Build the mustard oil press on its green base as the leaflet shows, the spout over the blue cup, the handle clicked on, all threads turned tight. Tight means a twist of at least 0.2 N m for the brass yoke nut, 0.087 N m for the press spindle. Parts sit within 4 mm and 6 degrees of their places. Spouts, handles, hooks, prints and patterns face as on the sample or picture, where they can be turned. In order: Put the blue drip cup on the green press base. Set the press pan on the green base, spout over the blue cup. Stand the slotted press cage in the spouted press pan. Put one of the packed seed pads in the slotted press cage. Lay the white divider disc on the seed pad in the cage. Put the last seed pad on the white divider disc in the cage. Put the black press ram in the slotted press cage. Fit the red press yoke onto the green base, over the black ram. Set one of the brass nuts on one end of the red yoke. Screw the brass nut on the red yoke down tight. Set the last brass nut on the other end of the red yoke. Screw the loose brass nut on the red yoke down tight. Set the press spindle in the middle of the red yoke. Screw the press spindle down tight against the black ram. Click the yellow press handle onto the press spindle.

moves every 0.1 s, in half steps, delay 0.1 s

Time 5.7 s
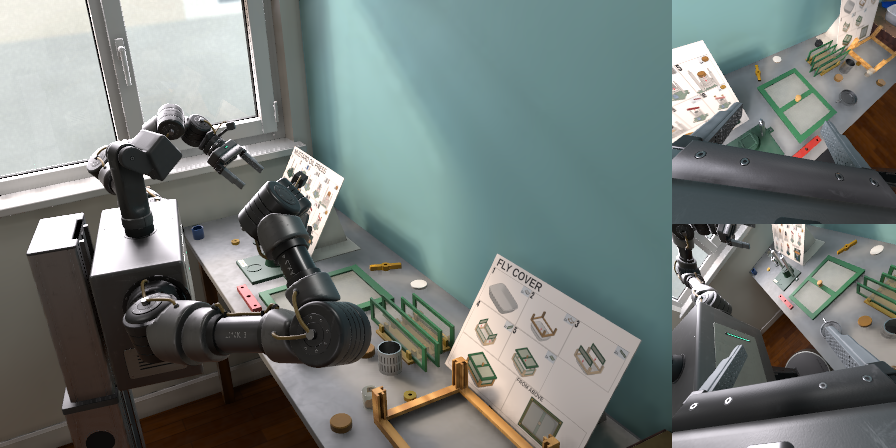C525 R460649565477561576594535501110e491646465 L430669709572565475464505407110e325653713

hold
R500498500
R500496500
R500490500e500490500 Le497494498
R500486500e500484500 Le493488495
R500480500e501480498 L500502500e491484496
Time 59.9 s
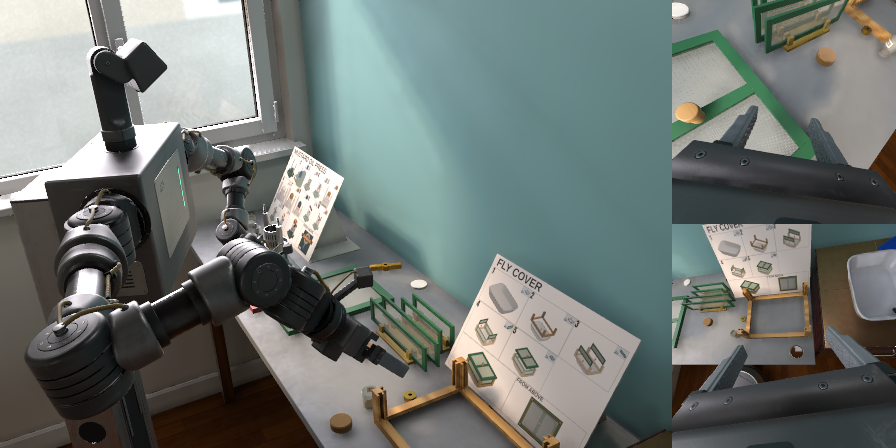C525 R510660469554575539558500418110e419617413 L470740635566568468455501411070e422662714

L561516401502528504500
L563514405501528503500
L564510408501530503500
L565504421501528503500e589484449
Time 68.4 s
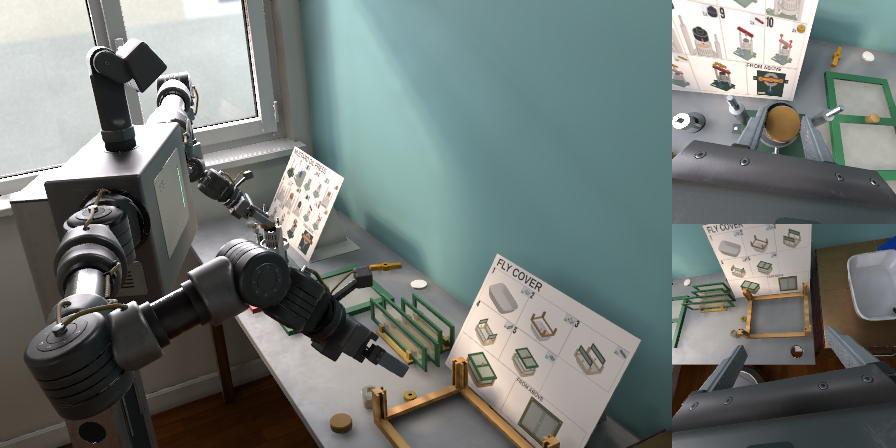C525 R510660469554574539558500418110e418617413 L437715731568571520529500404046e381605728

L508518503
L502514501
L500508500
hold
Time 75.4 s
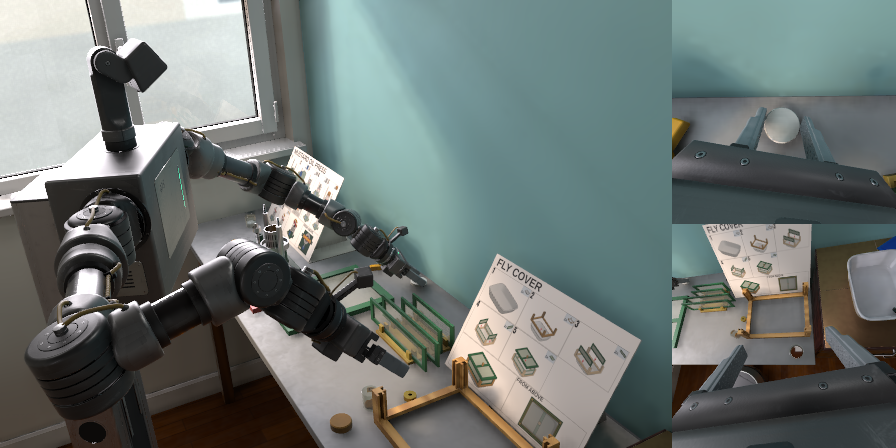C525 R510660469554574539558500418110e418617413 L549746683570570513518500402048e446666697

L447432551500496500500
L434436564500496500500
L428442569500494500500
L429442570500494500500
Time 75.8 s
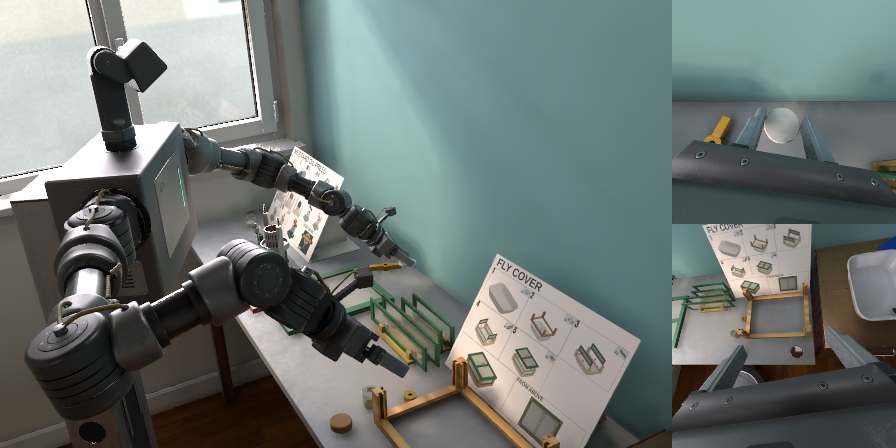C525 R510660469554574539558500418110e419617413 L538733693570570515521500402048e434657711

L428440569499494502500
L427442566499494502500
L426440565500494500500
L425440562500494500500
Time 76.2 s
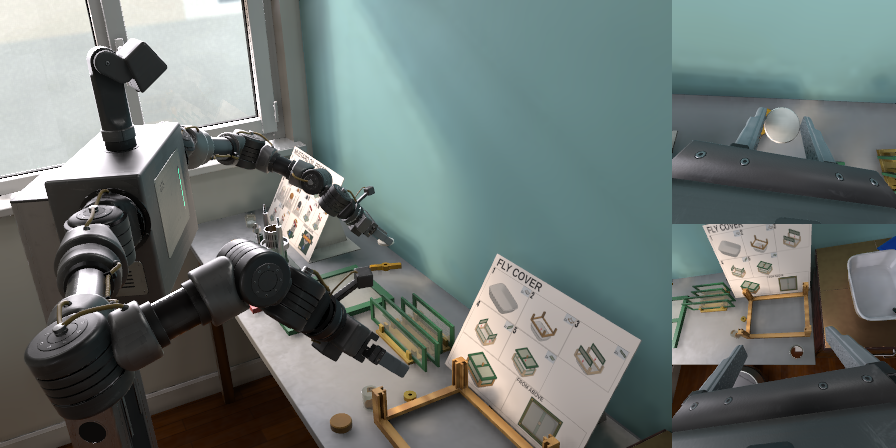C525 R510660469554574539558501418110e418617413 L524721707569571518525500403048e420644722

L422442560
L418444555500496500500
L413448549500494500500
L407456543500494500500
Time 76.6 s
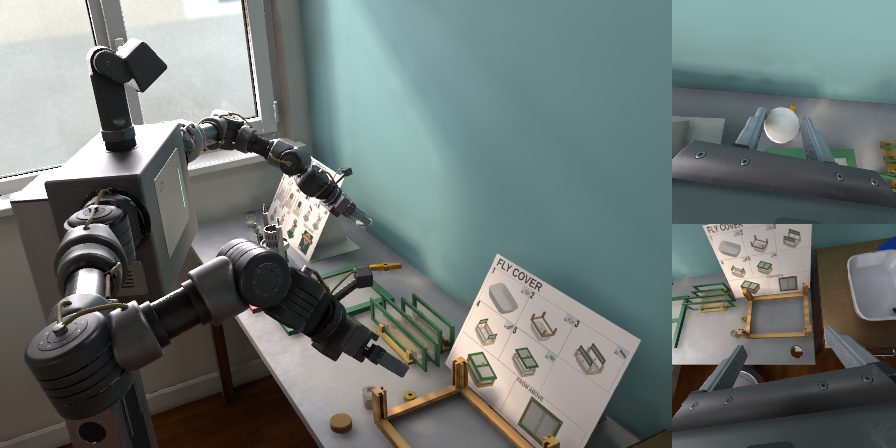C525 R510660469554574539558500418110e418617413 L508709719568570520529500404048e405630728

L402468539500494500500
L399480537500494500500
L396492538500494500500
L393500538500494500500e440436495
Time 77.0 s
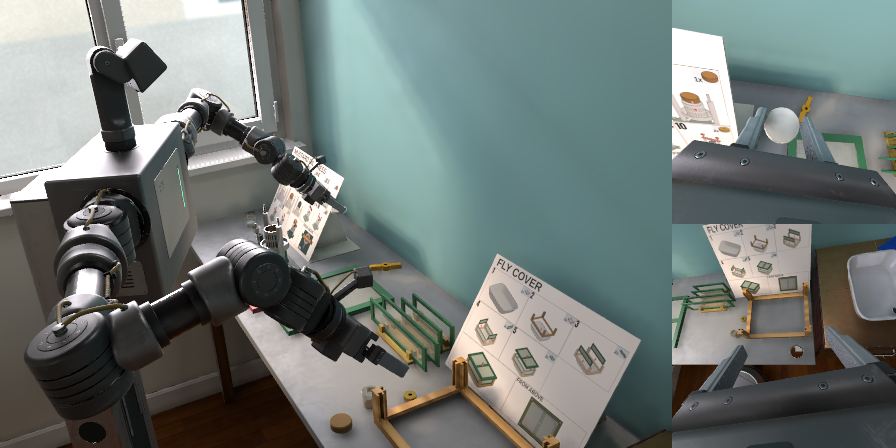C525 R510660469554574539558500418110e418617413 L488703727567570523533500406048e391614730

L393506535
L394506534500494500500
L392512525500494500500
L393518518500494500500
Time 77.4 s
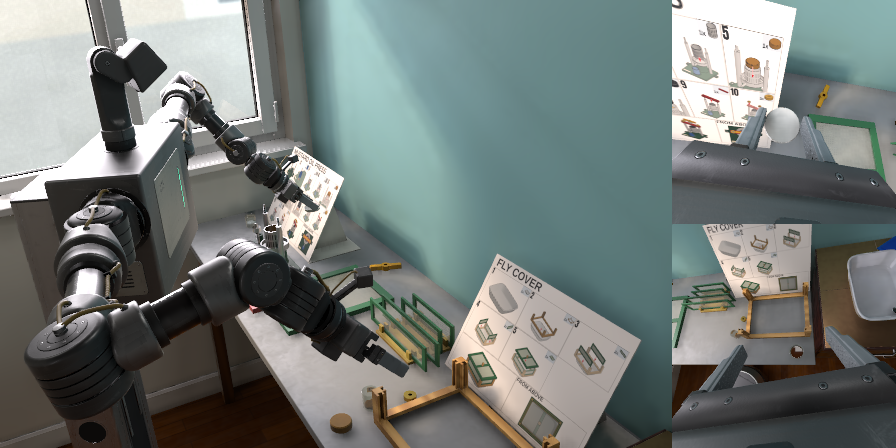C525 R510660469554574539558500418110e418617413 L466704734566570526537500407048e382603728

L396524506500494500500
L401528495500494500500
L413530481500496500500
L427530476500496500500
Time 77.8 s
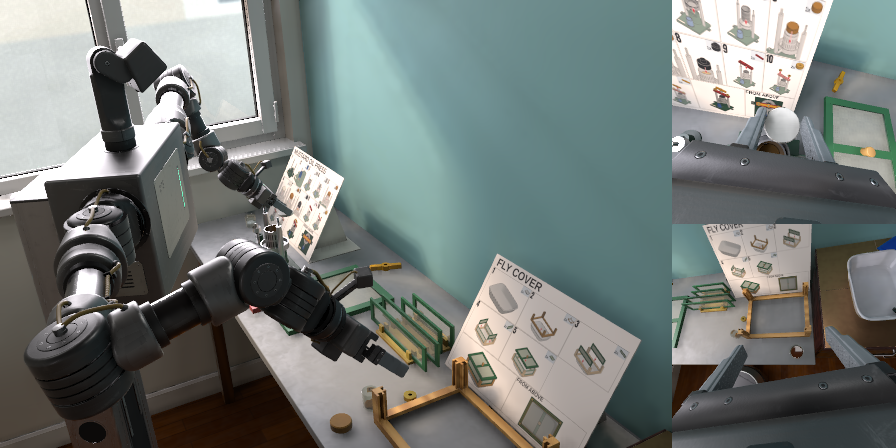C525 R510660469554574539558500418110e419617413 L445709734565571528540500408048e380601727

L445526477500496500500
L458522480
L470514487500498500500
L480508491
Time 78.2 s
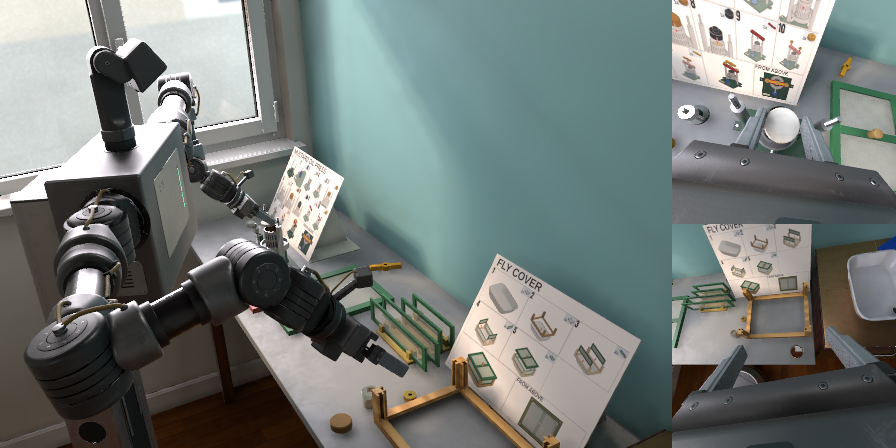C525 R510660469554574539558500418110e419617413 L435714730564571530542500409048e381606728

L489504495
L497504498
hold
L500500500
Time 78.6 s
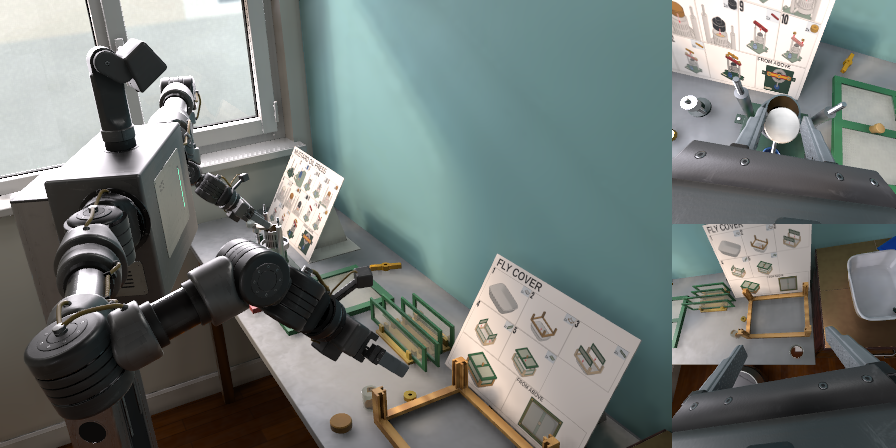C525 R510660469554574539558500418110e419617413 L432715729564571530542500409048e382607729

hold
hold
hold
L520504509
L536508518
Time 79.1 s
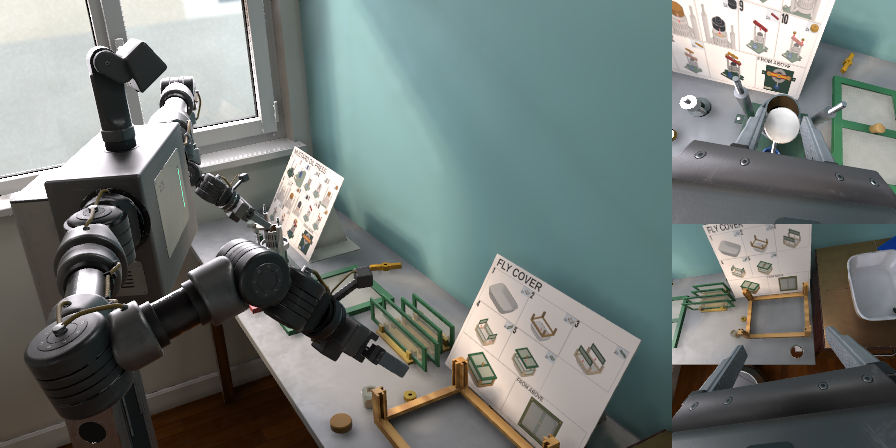C525 R510660469554574539558500418110e419617413 L433715730564570530542500409048e382607729

L536514518
L522516510
L509514504
L502510501
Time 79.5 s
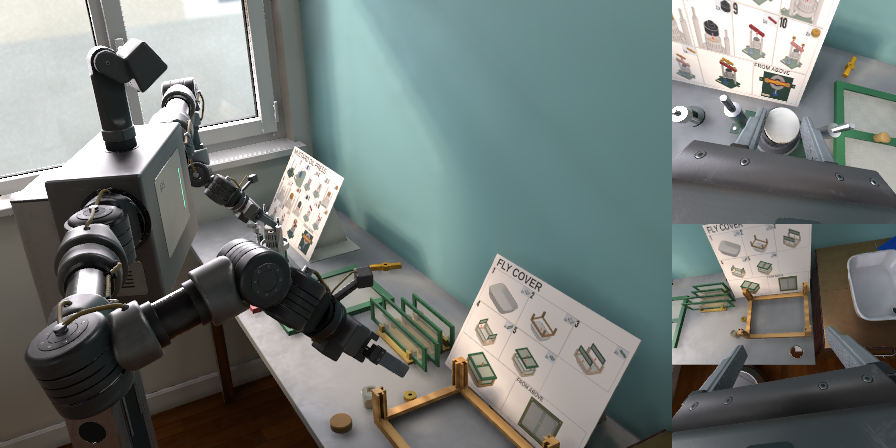C525 R510660469554575539558500418110e418617413 L439718732564571530542500409048e383609729

hold
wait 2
L500500500500500500514
hold
hold
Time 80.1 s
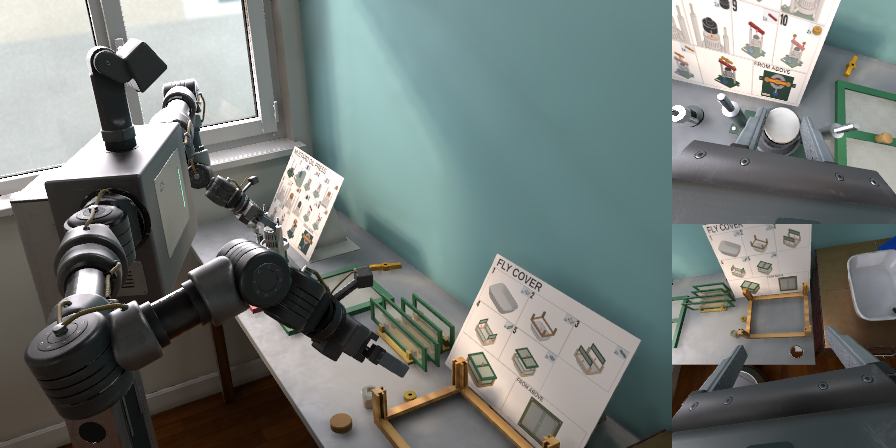C525 R510660469554574539558500418110e419617413 L439718732564571530542500409051e384610729

hold
hold
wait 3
L484484491
L470472479500500500508e479478495
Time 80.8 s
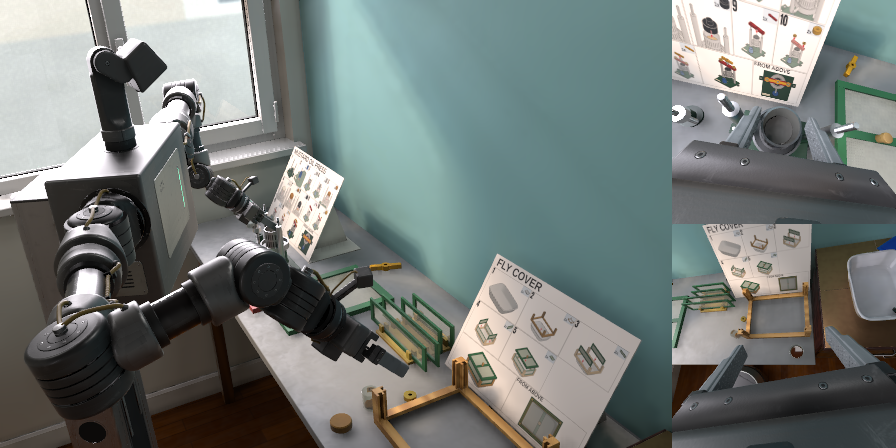C525 R510660469554574539558500418110e418617413 L439718732564570530542500409062e383609729

L461486458500506500500
L464512436500514500500
L471540419500520500500
L486554412500524500500
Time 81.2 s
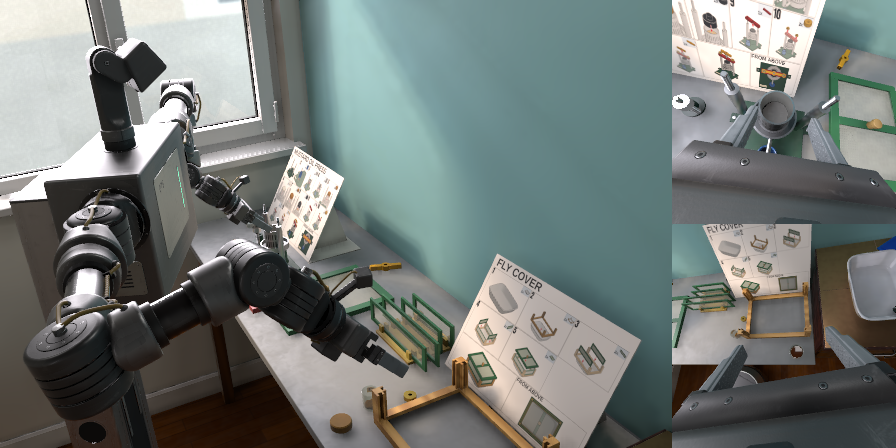C525 R509660469554574539558500418110e418617413 L431717722566571526537500407070e384613729

L509554409500524500500
L528540410500524500500
L547528411500524500500
L557522411500526500500
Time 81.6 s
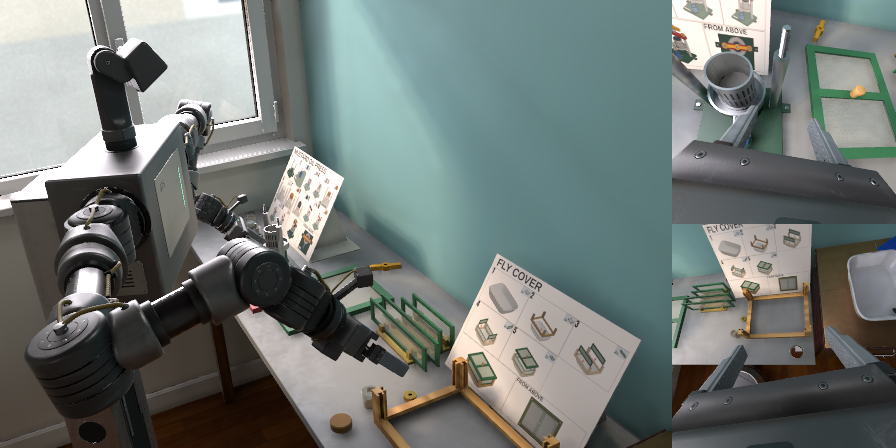C525 R510660469554575539558500418110e419617413 L434727705569571515521500402070e392629729

L569518411500526500500e522542493
L574516415500524500500
L577514417500524500500
L583508416500524500500
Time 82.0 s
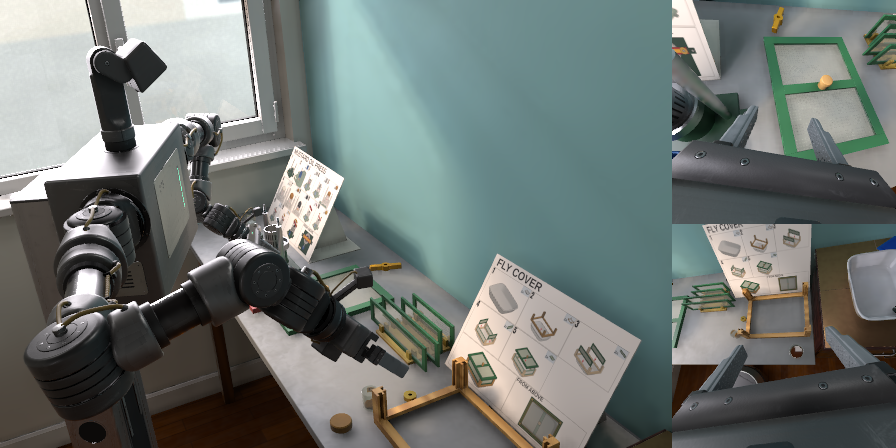C525 R510660469554574539558500418110e419617413 L447730687571571503504501400070e397638728

L585506416500526500500
L584506414500526500500
L579506414500524500500
L572506411499524502500
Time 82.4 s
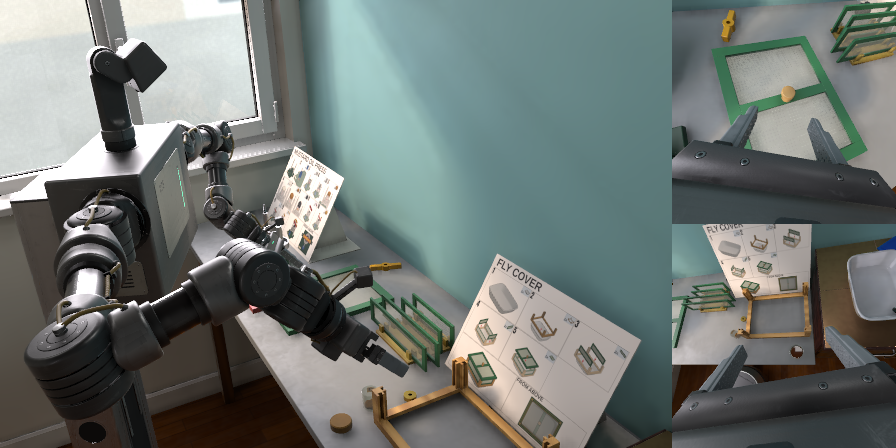C525 R510660469554574539558500418110e419617413 L464732670570571491486501401070e406645725

L565504409499524502500
L559504407500526500500e566530475
L550504403500526500500e569530470
L542504400500524500500e570532466
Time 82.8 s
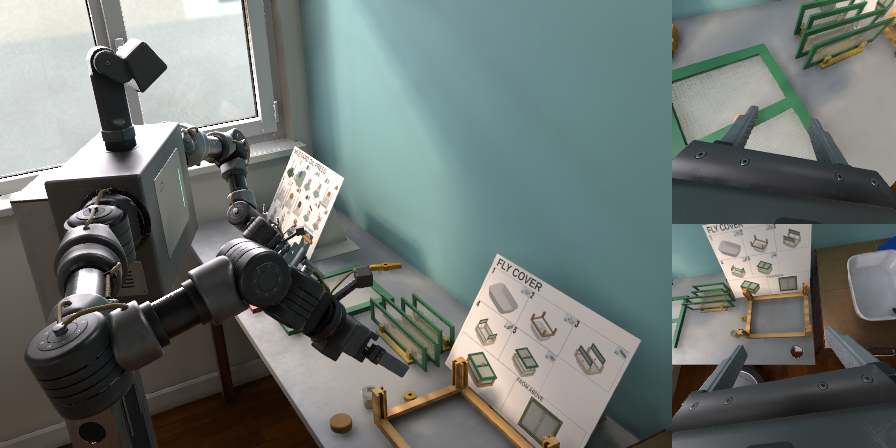C525 R510660469554575539558500418110e419617413 L477733651568571479470501405070e419651720

L535504397499524502500e568532462
L527504395499524502500e566530461
L518504390500526500500e566532453
L510504388500524500500e565534448
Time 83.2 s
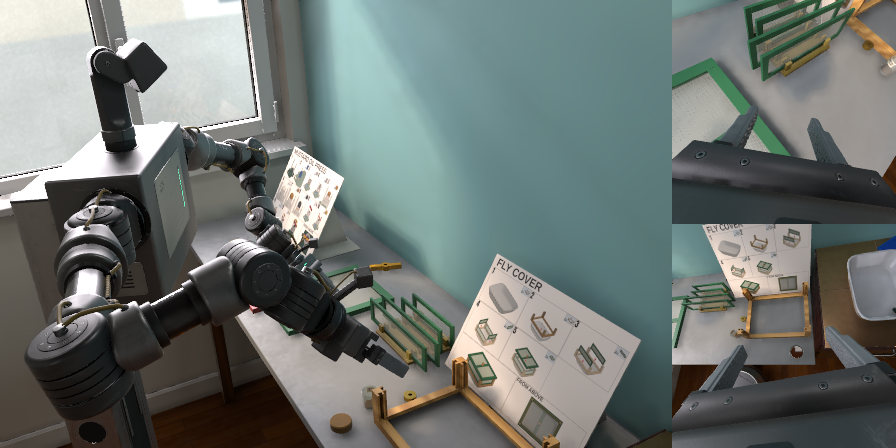C525 R510660469554575539558500418110e419617413 L484734630563571468454500411070e432658712

L501502386500524500500e563534444
L493502383499524502500e559534439
L487502379500526500500e559536432
L485502378500526500500e561532426
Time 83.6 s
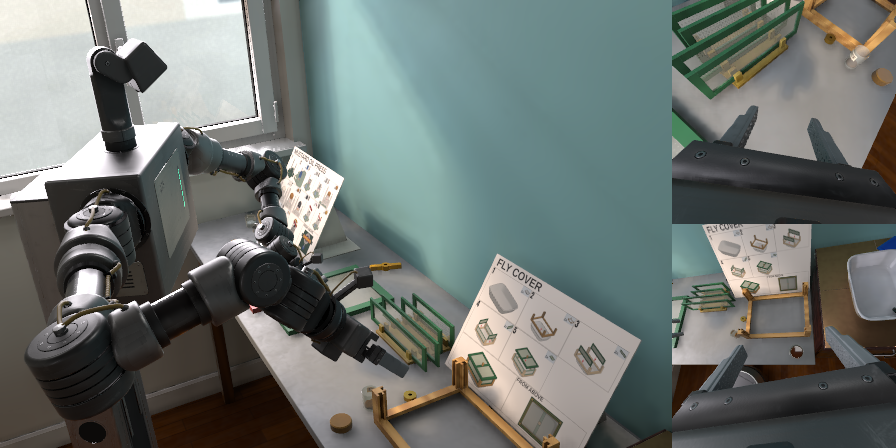C525 R510660469554574539558500418110e419617413 L484735607556571458440500420070e445665699

L484502379500524500500e562528421
L487502379499524502500
L489504378500524500500
L496504380500526500500
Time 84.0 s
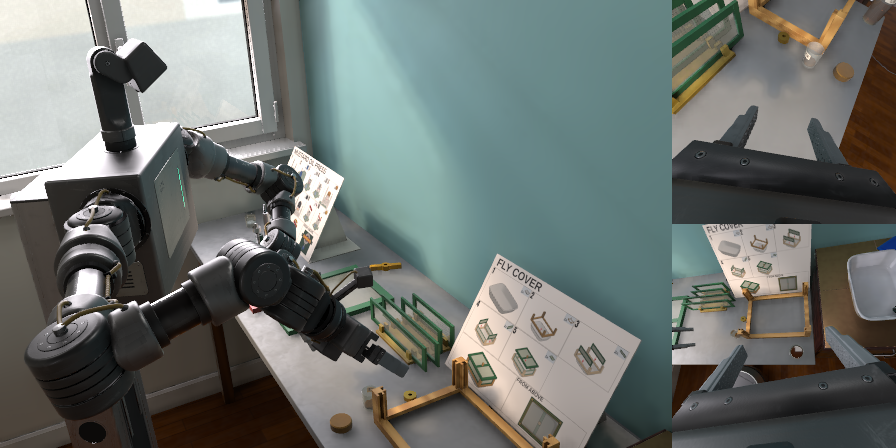C525 R510660469554575539558500418110e419617413 L481735583548571449427500432070e457671682

L499506382500526500500
L507504385499524502500e552498400
L512506394499522502500
L517506409500520500500
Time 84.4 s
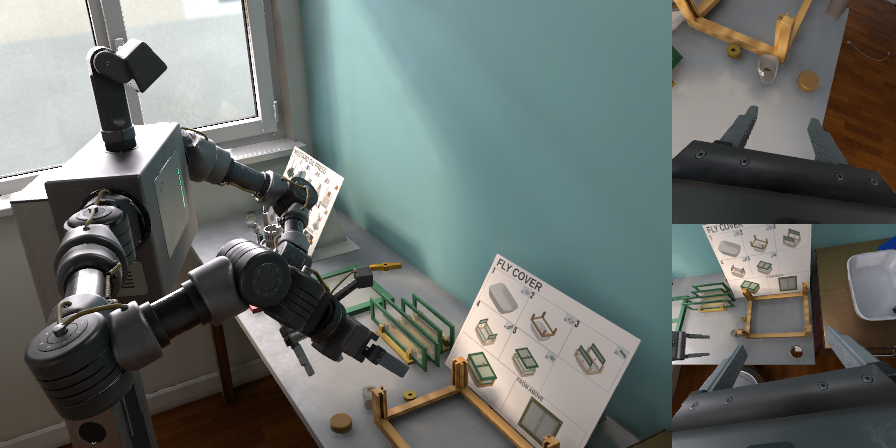C525 R510660469554574539558500418110e419617413 L481736559539571441416500445070e467672663

L518508425500516500500
L516506438500514500500
L514504456500510500500
L510500468500508500500
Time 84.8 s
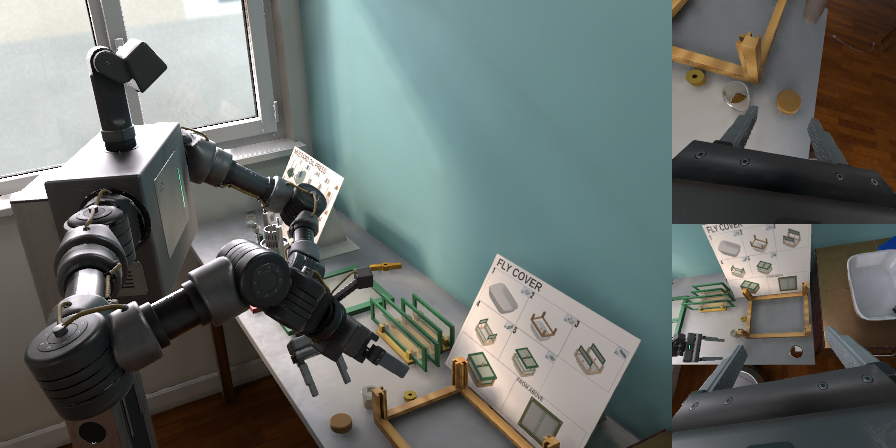C525 R510660469554575539558500418110e419617413 L485738544532571437411500455070e470671650

L505500482
L504500491
L499502497
hold
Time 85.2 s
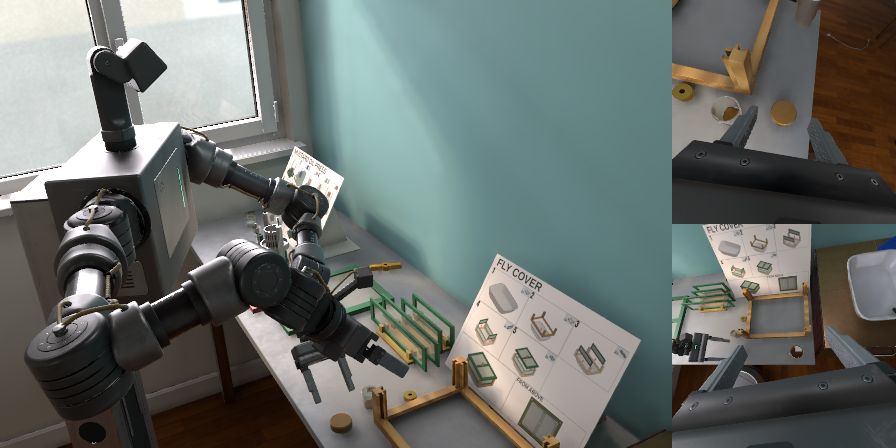C525 R510660469554574539558500418110e419617413 L486738541530571436410500457070e471671648

L500500500
hold
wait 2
L506518485
L511538466
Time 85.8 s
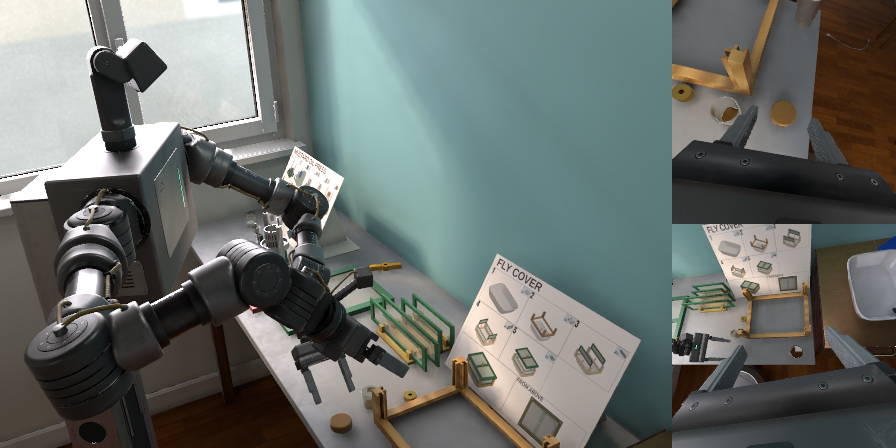C525 R510660469554574539558500418110e418617413 L486738540530571436410500457070e471671647

L511552459
L511552466
L505540482
L501522496
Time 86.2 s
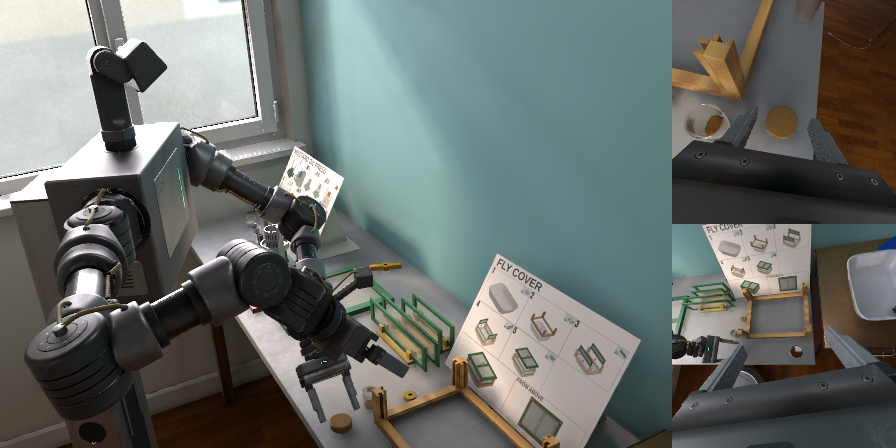C525 R510660469554574539558501418110e418617413 L489748533530571436410500457070e468676638

L499508502
hold
hold
L500500500500500500473
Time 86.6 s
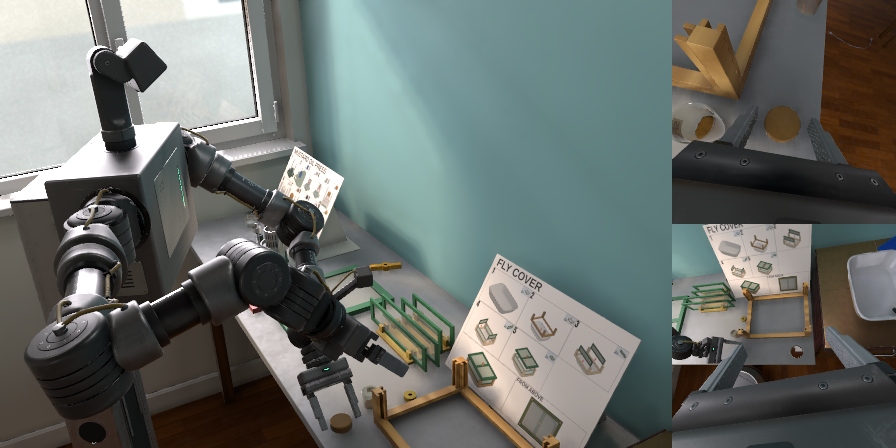C525 R510660469554574539558500418110e419617413 L489750533530571436410500457070e468677638

hold
hold
hold
hold
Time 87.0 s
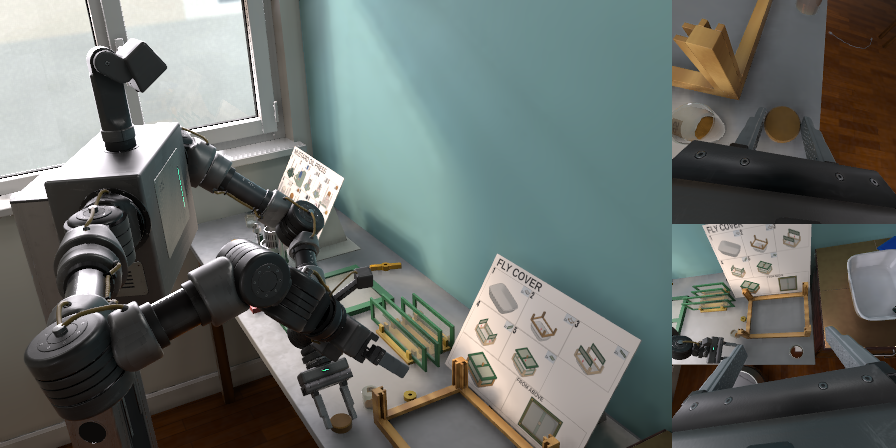C525 R510660469554574539558500418110e419617413 L489750533530571436410500457046e468677638

hold
L500500500500500500496
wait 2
L500478500
L499458504
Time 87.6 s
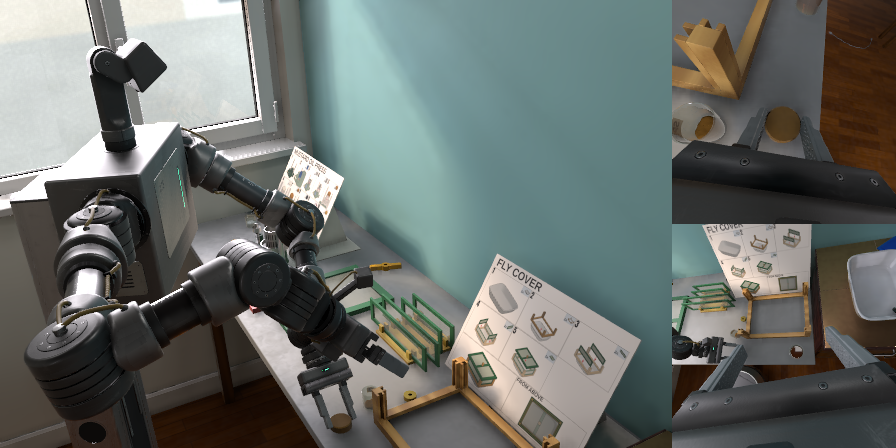C525 R510660469554574539558500418110e418617413 L488750533530571436410500457046e468676638

L499448529500496500500
L496456558500490500500
L496464590500482500500
L492476609500480500500
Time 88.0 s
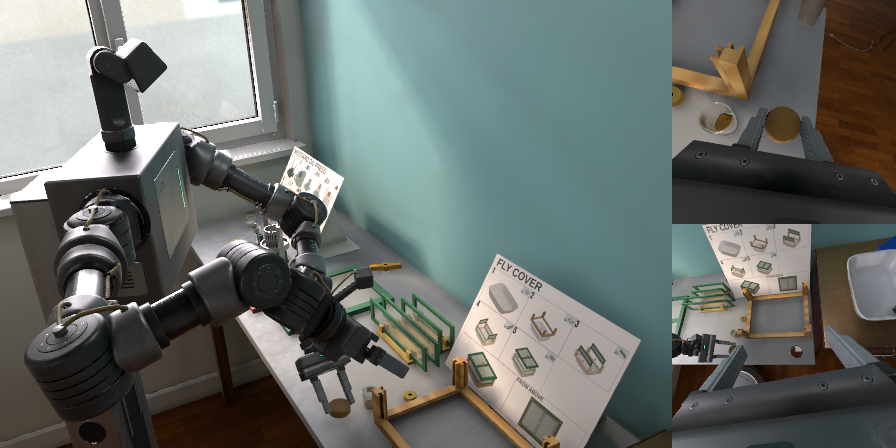C525 R510660469554574539558501418110e418617413 L488740540533571438412500453046e470673649

L491484618500478500500
L488486619500476500500e469492605
L483490615500476500500e462492600
L479492614500478500500e452496598
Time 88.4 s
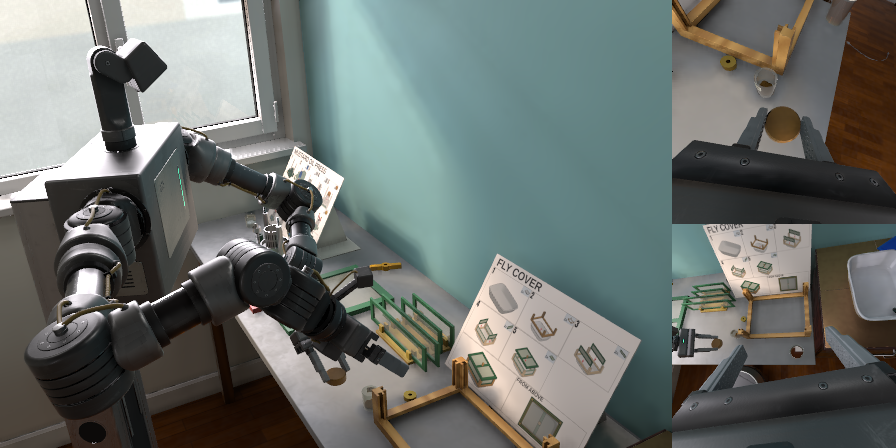C525 R510660469554574539558500418110e418617413 L486737564543571444420500440046e464671670

L475498614500478500500e440500597
L472500614498476499500e431502593
L469500615498476499500
L466502615500478500500
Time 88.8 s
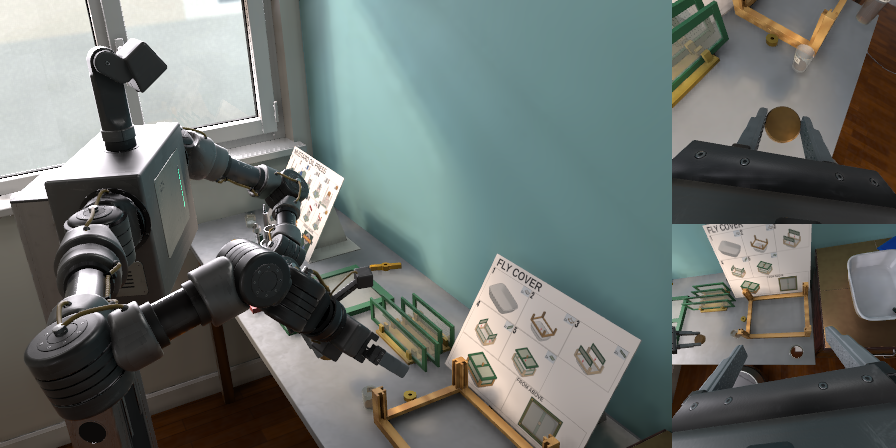C525 R510660469554574539558501418110e418617413 L481736587551571451431500428046e451671689

L465504614501478498500
L463506613501476498500
L460506614500476500500
L460506614498476499500e416480561
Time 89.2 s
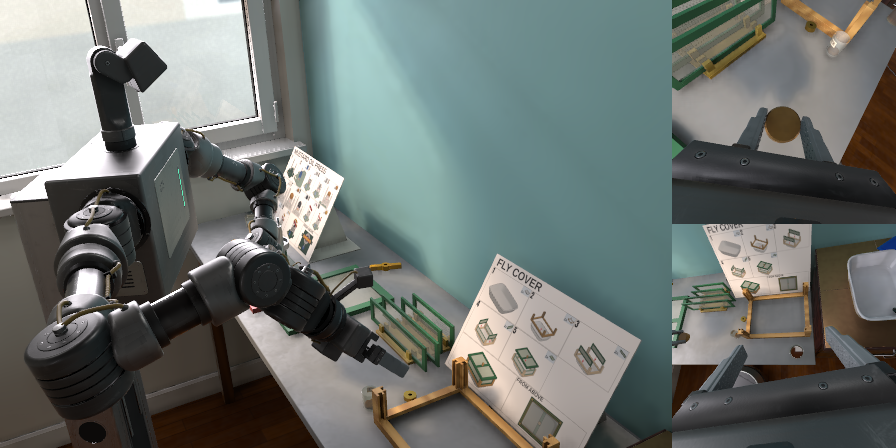C525 R510660469554574539558501418110e418617413 L474737610558571460443500418046e432670705

L460506611499478497500
L460506611501478498500
L459504612500476500500
L457502611500476500500
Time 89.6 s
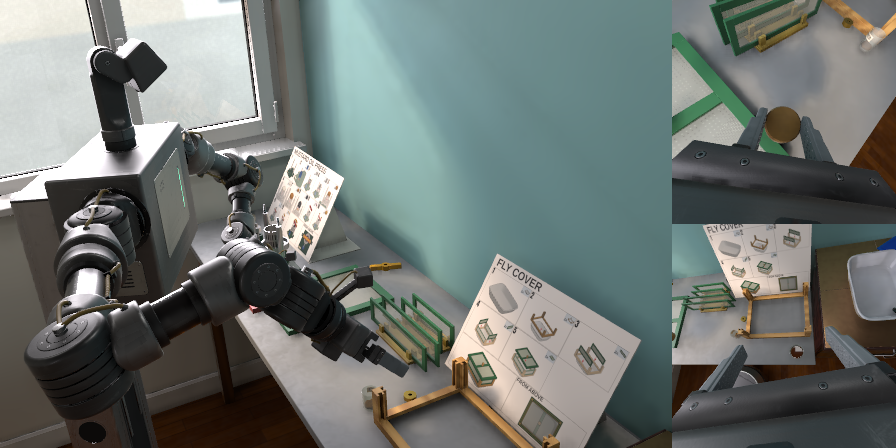C525 R510660469554574539558501418110e418617413 L466738633564571469457500410046e417663715

L455498610500478500500
L455496610500478500500
L458492607500476500500
L456488606500476500500
